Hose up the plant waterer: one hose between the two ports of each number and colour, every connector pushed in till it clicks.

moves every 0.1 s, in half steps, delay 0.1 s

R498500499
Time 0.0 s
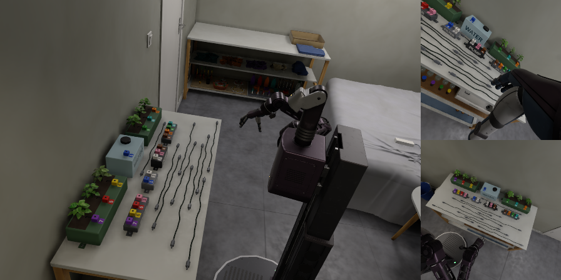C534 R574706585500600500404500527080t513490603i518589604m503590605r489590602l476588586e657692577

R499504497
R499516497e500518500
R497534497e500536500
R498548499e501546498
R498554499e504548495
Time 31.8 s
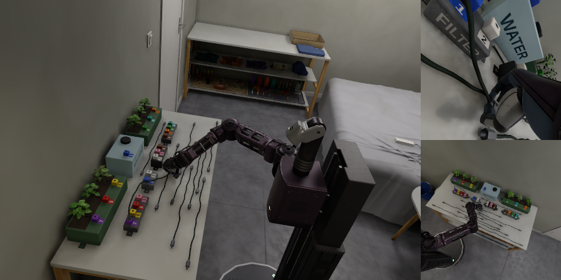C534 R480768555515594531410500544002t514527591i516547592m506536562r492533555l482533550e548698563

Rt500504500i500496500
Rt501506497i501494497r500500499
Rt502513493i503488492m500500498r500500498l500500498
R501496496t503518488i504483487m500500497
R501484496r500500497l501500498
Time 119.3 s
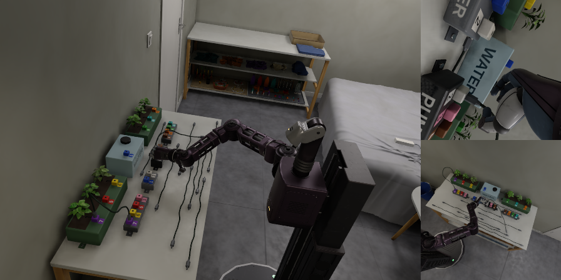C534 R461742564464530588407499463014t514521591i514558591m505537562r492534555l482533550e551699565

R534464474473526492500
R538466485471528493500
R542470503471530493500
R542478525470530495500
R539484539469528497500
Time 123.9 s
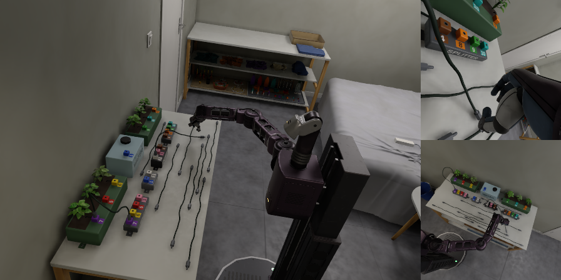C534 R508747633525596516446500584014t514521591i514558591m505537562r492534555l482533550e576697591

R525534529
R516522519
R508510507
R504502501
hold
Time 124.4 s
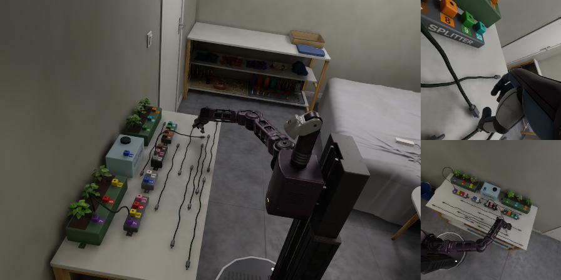C534 R513755640525596515449500586014t514521591i514558591m505537562r492534555l482533550e578699591

hold
R504520500503500499500e492498499
R506540502503500497500e484508496
R505550504504500495500
R504550501
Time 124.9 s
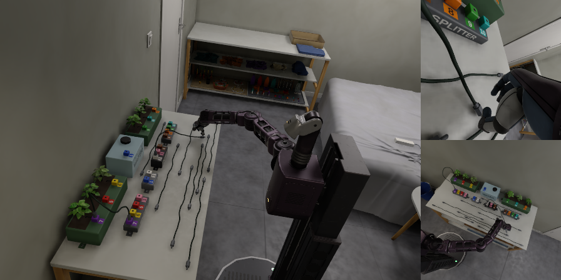C534 R514760641526595516448500586014t514521591i514558591m505537562r492534555l482533550e577699591

R503538499
R501526498
R501510498
hold
hold
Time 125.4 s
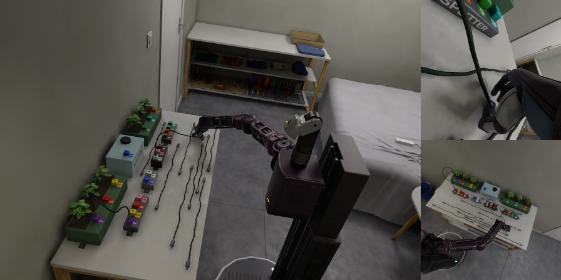C534 R514768642527595517449500586014t514521591i514558591m505537562r492534555l482533550e574703589

hold
Rt501505500i501495500
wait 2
Ri500495500
Rt500501500i500495500
Rt499497500i500495500
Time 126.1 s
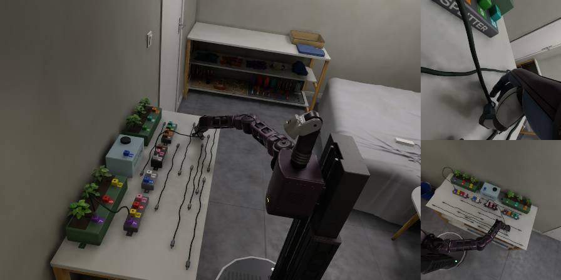C534 R514768642527595517449500586007t515525591i515553592m505537562r492534555l482533550e574703589

Ri501495500
Ri501495500
Ri501495500
Rt501501499i500499499
Rt501506498i501496497m500500499r500500499l500500499
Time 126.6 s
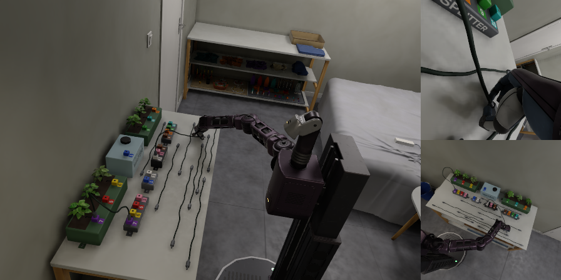C534 R514768642527595517449500586006t514523591i516545592m505537562r492534555l482533550e574703589

Rt501505500i500498500m500499500r500499500l500499500
Rm500499500r500499500
Rt500503499i500498499r499500500
Rt501510496i502491495m500500498r500501498l500501498
Rt502516492i503487490m500500497r500500497l501500498
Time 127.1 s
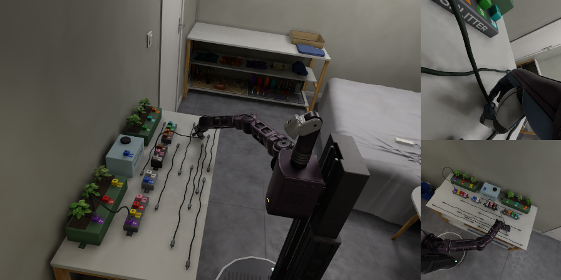C534 R514768642527595517449500586001t515526591i516543592m505536562r492533555l482532550e574703589

R501490498t502516492i503486490
R500472496t501516492i503486490m500500497r500500498l501500498
R495452485498498506500r500500498
R486438469492498516500m500500497r500500498l500500498
R470436450484496524500r500500498l500500498
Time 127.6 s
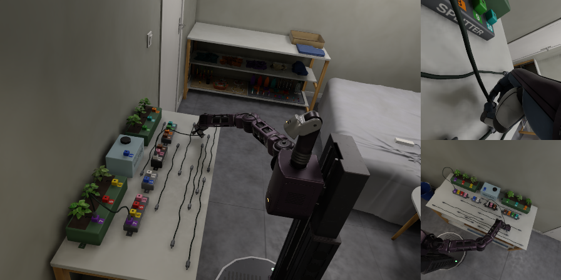C534 R514763641526595516448500586000t515528590i516543591m505536558r492533552l483533547e576701590

R457444434480496531500t502517491i504485489m500500497r500500498
R443462425479496533500t502517490r500500498l500500498
R435476423478496534500m500500498r500501498l500501498
R430488421476496534500m500501498
R429494423476496534500
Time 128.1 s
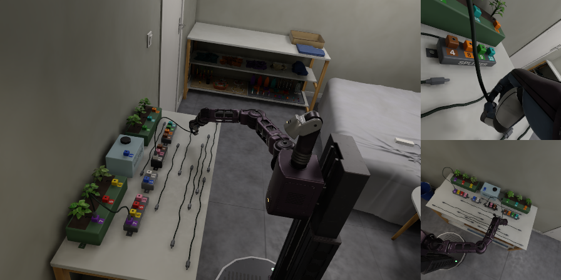C534 R501752625501600501445499584000t515528590i516543591m505536555r492533549l482533544e580698592

R428498421476496536500i504484489r500501499l500501499
R428498421478494534500m500501499e479508492
R437496431480496531500e479506492
R449496444482496523500i504484488r499501499l500501500
R469498464488498515500t502518490
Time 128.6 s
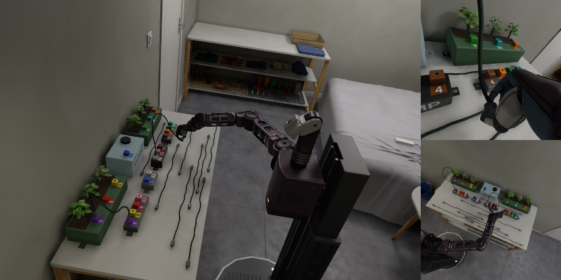C534 R484751607475595483443500582000t515528590i516543591m505538553r492535548l482534543e575700590

hold
R500498496499500504500r500501499
hold
R501498498
B500501500
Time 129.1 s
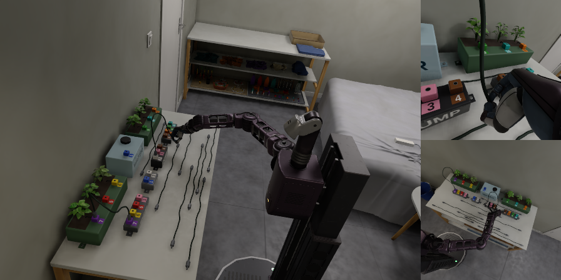C534 R478750600466591476442500581000t515528591i516543591m505538553r491536547l482535543e574701590

B499507496
B497519488
B496532479
B494544472
B493554467
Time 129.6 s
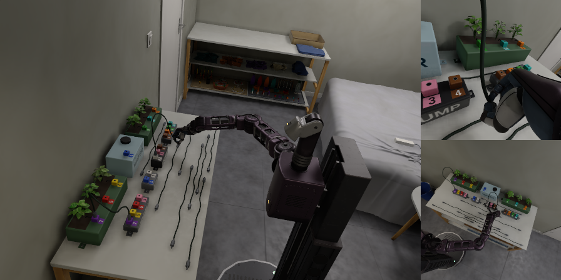C534 R482751598465591476444500583000t515528591i516543591m505538553r491536547l482535543e578701584

B493562462
B493565460
B493565459
B493562461
B494555465
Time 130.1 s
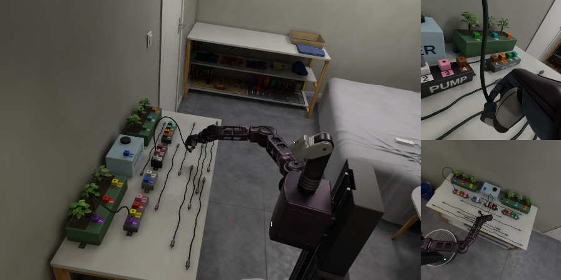C534 R499750583463591482456500590000t515528591i516543591m505538553r491536547l482535543e592701556

B494546471
B495535478
B497522486
B499509494
R501502503501500498500
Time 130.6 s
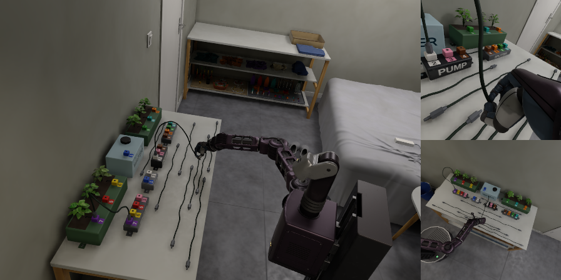C534 R510750571461591485465500594000t515528591i516543591m505538553r491536547l482535543e600701536

hold
hold
hold
hold
R499498497
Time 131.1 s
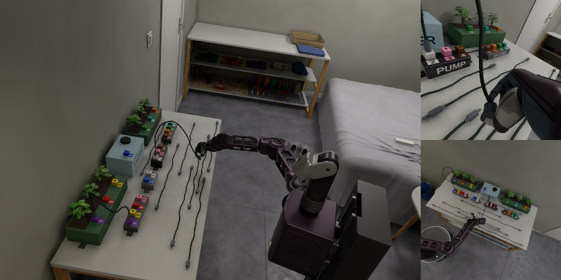C534 R510750572462591486465500594000t515528591i516543591m505538553r491536547l482535543e600701536

hold
hold
R497498497499500502500
R481492488497500507500
R459486478494498517500
